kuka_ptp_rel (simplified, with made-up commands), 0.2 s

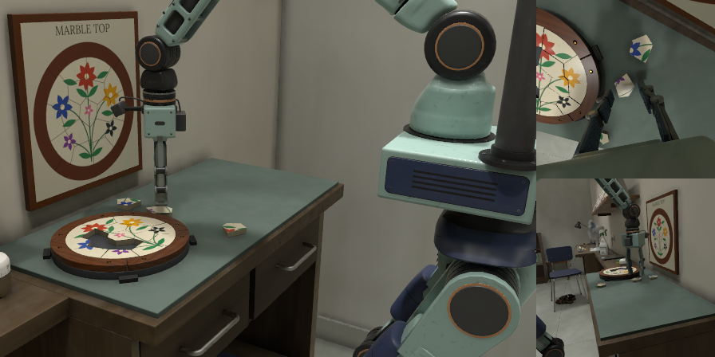R joints -7 51 0 90 -1 39 -29, 574 67 64, 1 0 -100, 60 -80 1, 55. Torso joints 368. Base. Camera -116 1009 468, 41 -86 -31, -90 -44 4

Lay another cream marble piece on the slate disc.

PTP_REL {A1 0.05, A2 0.14, A3 0.00, A4 -0.04, A5 -0.01, A6 -0.10, A7 -0.04}
